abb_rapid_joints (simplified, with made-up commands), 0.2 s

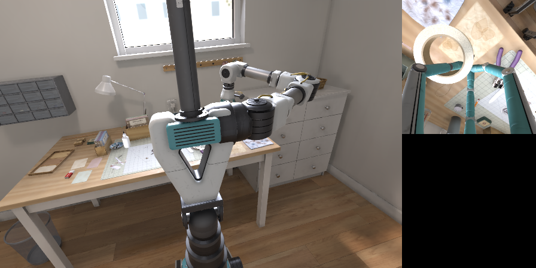R joints 100 62 -80 102 -92 95 116, 556 -277 174, 14 2 -99, -24 97 -2, 6, tips 0 -18 197, 3 5 197, -1 5 196. Torso joints 250. Base. Camera -433 40 617, 88 -14 -45, -19 -98 -8
MoveAbsJ [99.5,61.9,-80.0,102.0,-91.6,94.7,115.6], v10, fine, tool0;
g_MoveTo 6.3;
Set_thumb [0.0,-17.6,197.5];
Set_index [3.2,4.8,196.8];
Set_middle [-1.3,5.1,195.9];
Set_torso [249.9];
Set_base [0.0,0.0,0.0];

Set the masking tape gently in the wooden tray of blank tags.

MoveAbsJ [99.8,61.0,-80.1,102.2,-91.8,95.2,116.5], v150, fine, tool0;
g_MoveTo 49.8;
Set_thumb [1.0,29.4,174.0];
Set_index [-20.8,-28.2,175.5];
Set_middle [10.1,-27.7,182.7];
Set_base [-0.9,19.3,0.1];
